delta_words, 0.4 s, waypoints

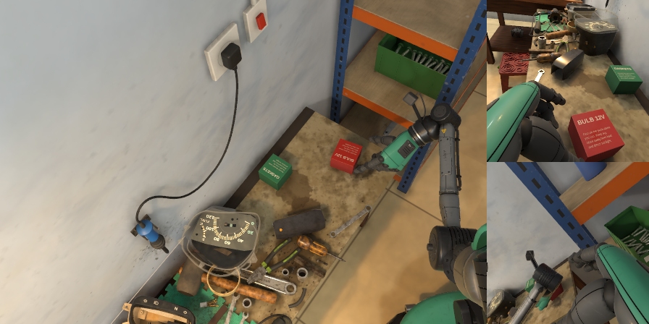R 537 912 584, -89 25 -38, -39 1 92, 96, tips 15 -12 123, 21 106 124, 4 106 125, -13 107 122, -28 104 102. L 200 1092 580, -61 72 33, 48 0 88, 65, tips 15 8 124, 15 -101 125, 6 -44 74, -10 -40 66, -21 -39 60. Camera 1165, -11 88 47, 99 12 0

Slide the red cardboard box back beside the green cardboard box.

R right 0 L right 10 down 39 tipnear 1 ccw 3 close 1t500500500i500500500m500500499r500500499l500500499
